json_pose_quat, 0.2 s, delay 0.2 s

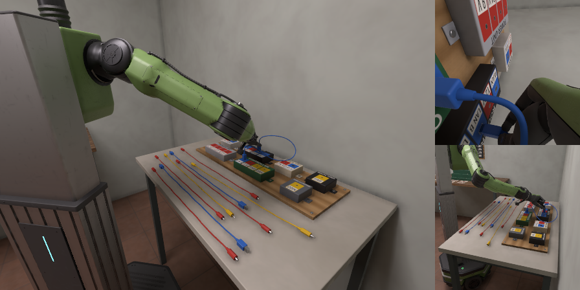R 482 -561 891, 48 -66 -57, 83 56 5, 0, tips 14 37 124, 16 56 125, 6 43 73, -10 41 64. Base. Camera -501 -531 1258, 92 17 -36, 17 -99 -2
{"arm": {"position": [0.482, -0.561, 0.891], "rotation": [0.419, 0.427, 0.777, -0.195], "gripper": 0.000, "thumb": [0.014, 0.037, 0.124], "index": [0.016, 0.056, 0.125], "middle": [0.006, 0.043, 0.073], "ring": [-0.010, 0.041, 0.064]}, "base": [0.000, 0.000, 0.000]}

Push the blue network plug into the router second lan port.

{"arm": {"position": [0.483, -0.562, 0.888], "rotation": [0.420, 0.433, 0.774, -0.193], "thumb": [0.016, 0.045, 0.121], "index": [0.017, 0.049, 0.122], "middle": [0.006, 0.043, 0.069], "ring": [-0.010, 0.041, 0.060]}}
